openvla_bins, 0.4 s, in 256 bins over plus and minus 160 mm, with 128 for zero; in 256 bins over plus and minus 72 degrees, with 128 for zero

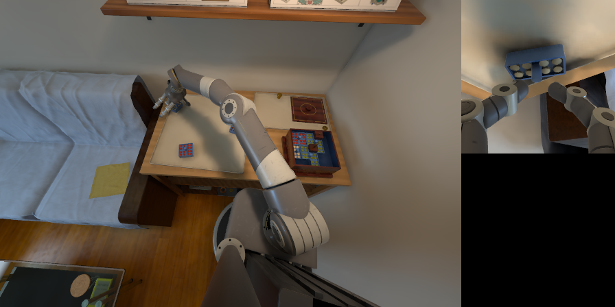R -353 -328 975, -40 11 91, -68 63 -38, 24, tips 0 -24 176, 30 124 157, 0 23 178, -30 121 161. Base. Camera 788, 0 -45 -89

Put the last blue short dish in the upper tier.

129 131 136 128 128 128 18 128 133 128 128 128 128 128 121 128 128 128 128 128 128 128
